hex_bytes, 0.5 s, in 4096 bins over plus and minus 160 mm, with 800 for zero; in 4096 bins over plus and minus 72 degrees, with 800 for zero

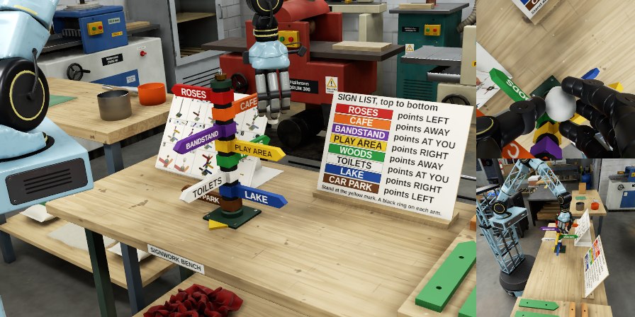R 59 399 1419, 1 100 0, 12 0 -99, 35, tips 0 -24 175, 30 15 175, 0 34 180, -30 16 175. Base. Camera 711, -3 36 93, 100 7 0

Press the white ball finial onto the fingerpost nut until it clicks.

4FB8E31DF800800800DF28007F281080080F8088007E67FB80080F808800800800
